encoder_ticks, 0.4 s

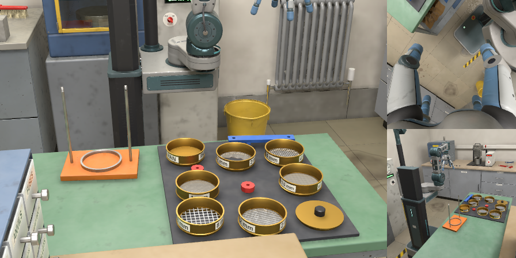R joints 77 -73 -8 98 -47 90 -47, 361 -124 327, 0 0 -100, 0 100 0, 160, tips 0 -93 158, 93 0 158, 0 93 158, -93 0 158. Torso joints 575. Base. Camera -120 -1715 707, 10 89 -45, 99 -12 0
2924,1213,1953,3165,1514,3073,1517,160,0,-93,158,93,0,158,0,93,158,-93,0,158,575,0,0,2048

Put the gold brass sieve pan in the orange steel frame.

2925,1215,1955,3164,1513,3073,1515,160,0,-93,158,93,0,158,0,93,158,-93,0,158,575,18,-1,1935
